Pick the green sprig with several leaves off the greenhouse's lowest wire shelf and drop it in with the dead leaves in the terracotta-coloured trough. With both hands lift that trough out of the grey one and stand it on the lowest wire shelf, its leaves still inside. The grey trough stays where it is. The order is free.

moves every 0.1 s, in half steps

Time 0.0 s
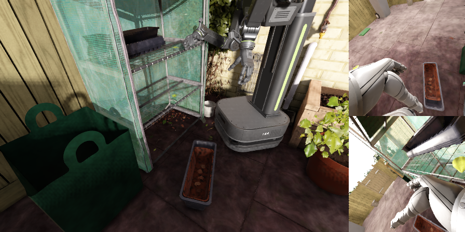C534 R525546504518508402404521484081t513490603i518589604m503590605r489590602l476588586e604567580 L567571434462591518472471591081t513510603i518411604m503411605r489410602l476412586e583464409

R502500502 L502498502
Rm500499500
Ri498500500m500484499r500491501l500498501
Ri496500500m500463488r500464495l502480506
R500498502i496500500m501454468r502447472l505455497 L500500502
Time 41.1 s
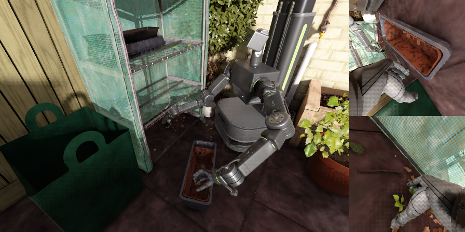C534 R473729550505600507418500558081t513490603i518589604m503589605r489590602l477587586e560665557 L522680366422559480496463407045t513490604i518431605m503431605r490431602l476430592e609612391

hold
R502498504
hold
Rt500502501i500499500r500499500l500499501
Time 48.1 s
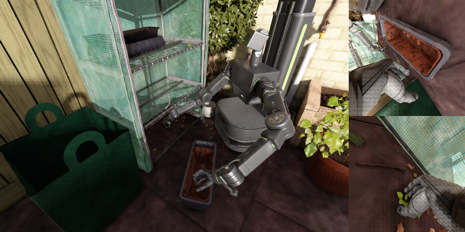C534 R472735551506599509418500558034t512515604i518564605m503561605r489557602l477558592e555660555 L522680366422559480496463407045t513490604i518431605m503431605r490431602l476430592e608612391

R502488500t501506500i500496500r500499500
R502486500
R502484500i500496500m501496500r500498500l500498500
R500482502t500504499i499496499m501496499r500498500l500497500
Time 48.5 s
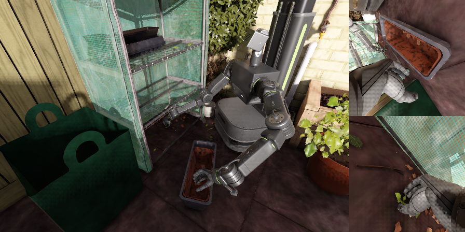C534 R473732551506599509418500558026t513521604i518560605m504558605r489556602l476557592e557662556 L522680366422559480496463407045t513490604i518431605m503431605r490431602l476430592e608612391

R500480500i500497500m500497500r500497500l500497500
R500482502t500502500i500498500m500498500r500497500l500497500
R500484500
Rt499502501i500497500m500497500r500495500l500496500
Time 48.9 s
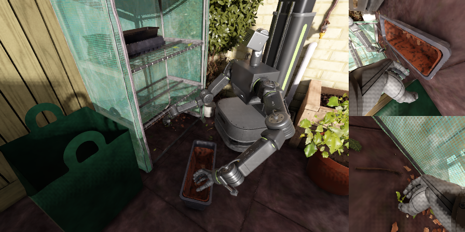C534 R472730551506599509418500558021t513523604i518558605m504555605r490552602l476554592e558663557 L522680366422559480496463407045t513490604i518431605m503431605r490431602l476430592e608612391

Rt499503500i500496500m500496500r500495500l500495500
Rt500504500i500496500m500496500r500494500l501495500
Rt500505500i500496500m500496500r500494500l501495500
Ri500496500m500496500r500494500l500495500
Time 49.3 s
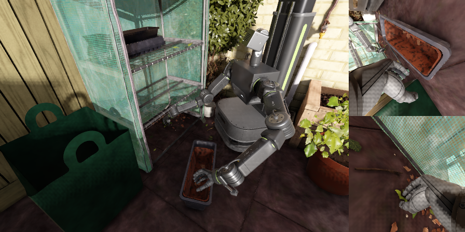C534 R472729551506599509418500558011t513527604i518553605m504550605r489545603l477547592e558663557 L522680366422559480496463407045t513490604i518431605m503431605r490431602l476430592e608612391

Rt500504500i500495500m500496500l500495500
Rt500504500i500495500m500496500l500497500
Rt500504500i500495500m500496500
Rt500505500i500495500m500496500
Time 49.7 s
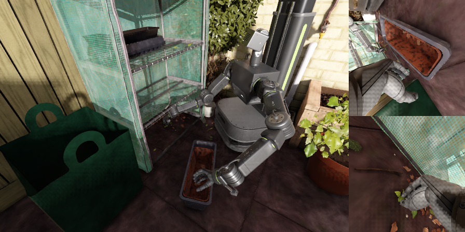C534 R472729551506599509418500558001t513532604i518547605m504545605r489542602l477544592e558663557 L522680366422559480496463407045t513490604i518431605m503431605r490431602l476430592e608612391

Rt500505500i500495500m500496500
Rt500503500i500497500m499500500
Rt500504499i500497499m500499500
Rt500499500i500502500m500504501r500505501l499504501
Rt500484501i500516501m500516502r499518502l497516503
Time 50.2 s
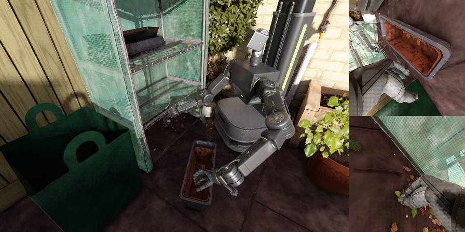C534 R472729551506599509418500558000t513535605i518544606m503544605r489543603l476545592e558663557 L522680366422559480496463407045t513490604i518431605m503431605r490431602l476430592e608612391

Rt500471501i501528501m500525501r499526501l500524501
Rt500472499i500523500m500525499r500526499l501525498
Ri500517498r501516498l502517497
Rm500509499r501509498l502509498
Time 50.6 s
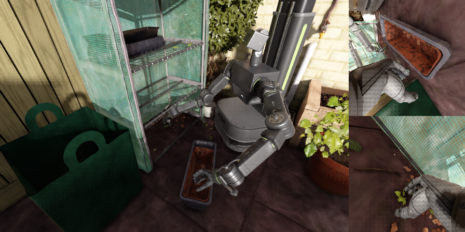C534 R472729551506599509418500558053t513506605i518571606m503571606r489572603l476573592e558663557 L522680366422559480496463407045t513490604i518431605m503431605r490431602l476430592e608612391

Rl501504499
hold
hold
Rl500501500
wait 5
R500500500
hold
hold
hold
R500498500
R500496500e502510500 L500504502e496510500
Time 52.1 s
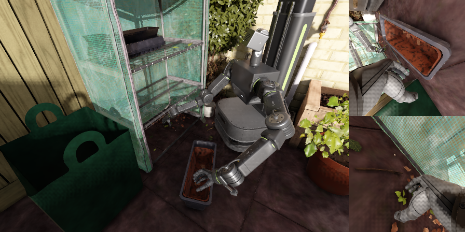C534 R472730551506599509418500558060t513503604i518576605m503575605r490576602l477577591e558663557 L522680366422559480496463407045t513490604i518431605m503431605r490431602l476430592e608612391

Re506524502 L500516502e496520500
Re510540503 L500528502e496532500
Re510548505 L502536500e496540500
R502500500e508550505 L502538500e498544500
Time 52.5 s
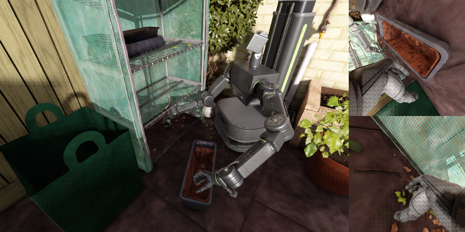C534 R472729551506599509418500558060t513503604i518576605m503575605r490576602l477577591e559668557 L521684366422559480496463407045t513490604i518431605m503431605r490431602l476430592e608615391

Re506546506 L502534500e498540500
R500500500e504536504 L500528500e498534500
L500516502
hold
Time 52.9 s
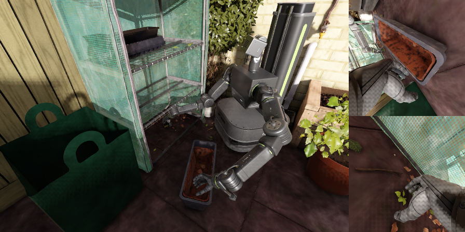C534 R472729551506599509418500558060t513503604i518576605m503575605r490576602l477577591e561675558 L522689366422559480496463407045t513490604i518431605m503431605r490431602l476430592e608621391

hold
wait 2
Rt500497501i499503501m500492498r500497500
Rt500493500i497508500m500477489r500481495l501489502
Rt500489499i496511499m501464469r501463478l504466495
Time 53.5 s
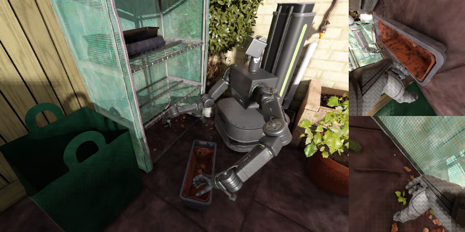C534 R472729551506599509418500558060t512500605i517580606m503564602r490569601l477573592e560675558 L521689366422559480496463407045t513490604i518431605m503431605r490431602l476430592e609621391

Rt500490499i496509498m502473464r502465462l506457474
Rt500493499m501487474r502479464l503472459
Rr501495479l501492466
Rm500499494r500499493
